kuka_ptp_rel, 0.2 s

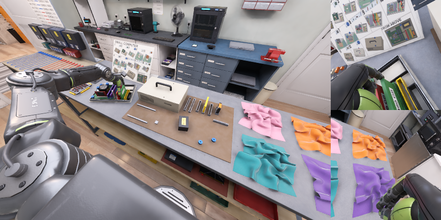R joints 131 105 -113 129 -118 90 -124, 348 -469 219, 0 0 -100, 82 -57 0, 0, tips 14 43 123, 24 50 125, 6 51 126, -10 41 60, -21 40 55. L joints 96 74 -117 65 84 -37 27, 517 625 78, 0 0 -100, -89 -45 0, 68, tips 15 10 124, 15 -102 125, 6 -45 62, -10 -43 56, -22 -42 51. Torso joints 464. Base. Head 28 48. Camera 91 38 571, 59 31 -74, 47 -88 0

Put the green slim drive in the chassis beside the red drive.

L: GRIP(55.1)
L: SET_thumb({thumb_x -0.5, thumb_y 18.7, thumb_z -4.0})
L: SET_index({index_x -0.3, index_y -18.8, index_z -3.0})
